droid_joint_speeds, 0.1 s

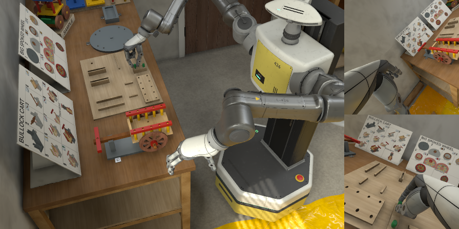R joints 72 109 -88 128 61 -34 74, 557 -460 57, 10 24 -96, 97 -22 5, 0, tips 17 39 134, 17 64 135, 7 47 72, -11 45 64. L joints -53 146 70 78 128 -59 -4, 688 319 293, 0 0 -100, -86 52 0, 104, tips 9 10 133, 25 -112 135, 7 -113 135, -11 -113 131. Torso joints 542. Base. Camera 996 826 1174, -29 -60 -74, -88 47 -3

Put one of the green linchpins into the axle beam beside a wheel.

[0.18, 0.04, 0.20, 0.02, 0.43, -0.26, -0.25, 1.00, 0.000, 0.000, 0.000, 0.000, 0.000, 0.000, 0.000, 0.000, 0.000, 0.000, 0.000, 0.000, 0.00, 0.00, 0.00, -0.01, 0.00, 0.00, 0.00, 0.00, 0.000, 0.000, 0.000, 0.000, 0.000, 0.000, 0.000, 0.000, 0.000, 0.000, 0.000, 0.000, 0.000, 0.000, 0.000, 0.00]
